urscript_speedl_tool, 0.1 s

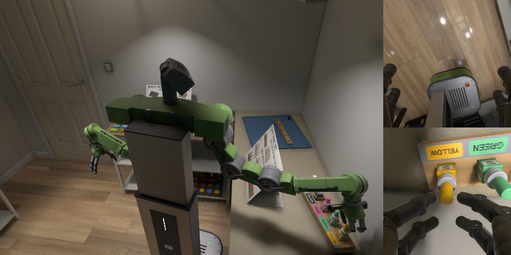R 636 925 622, 27 96 -3, 7 1 100, 26, tips 19 -21 146, 18 21 146, -18 19 146, -18 -20 146. L -609 965 1131, 0 100 0, 61 0 80, 126, tips 18 74 147, 18 -74 147, -18 -74 147, -18 74 147. Base. Camera 1061, -3 54 84, 100 5 0

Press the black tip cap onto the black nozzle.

speedl(in_tool([-0.056, -0.003, -0.185, 0.00, 0.00, 0.00]), a=5) # right
rq_move(203) # right
set_thumb([0.000, 0.000, 0.000]) # right
set_index([0.000, 0.000, 0.000]) # right
set_middle([0.000, 0.000, 0.000]) # right
set_ring([0.000, 0.000, 0.000]) # right
speedl(in_tool([0.000, 0.000, 0.000, 0.00, 0.00, 0.00]), a=5) # left
rq_move(0) # left
set_thumb([0.000, 0.000, 0.000]) # left
set_index([0.000, 0.000, 0.000]) # left
set_middle([0.000, 0.000, 0.000]) # left
set_ring([0.000, 0.000, 0.000]) # left
set_base([0.000, 0.000, 0.00])
